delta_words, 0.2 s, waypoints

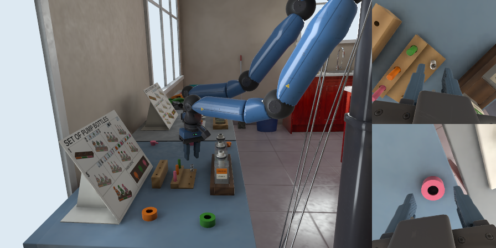R 4 441 1453, 0 100 0, 36 0 93, 66. L 3 423 1086, -6 99 16, 91 0 40, 32. Base. Camera 499, -1 26 97, 100 5 0

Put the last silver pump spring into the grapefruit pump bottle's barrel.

R right 0 L right 0 tipaway 0 B500500500
